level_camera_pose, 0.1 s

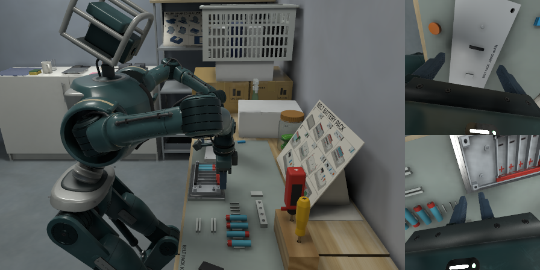R 61 568 959, 0 99 11, 3 -11 99, 26. L 55 596 1341, 0 100 0, 100 0 -8, 110. Base. Camera 643, 0 38 92, 100 1 0
R515642490500599511503489599026 L514649585500600500600500492110 B500500500

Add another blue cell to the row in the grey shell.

R519642478500600507503493600026
